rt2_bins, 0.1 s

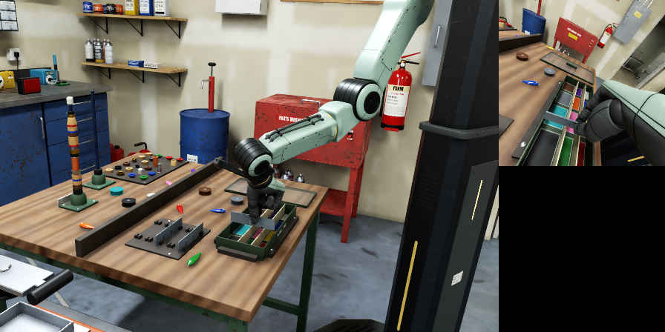R 189 412 79, 16 0 -99, 41 -91 7, 0, tips 19 45 149, 23 61 150, 8 53 77, -13 51 67. Base. Camera -627 1018 562, 78 -54 -32, -56 -83 5

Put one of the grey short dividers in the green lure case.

0 128 127 127 133 126 126 255 128 128 128 128 128 128 128 128 128 128 128 128 128 128 128
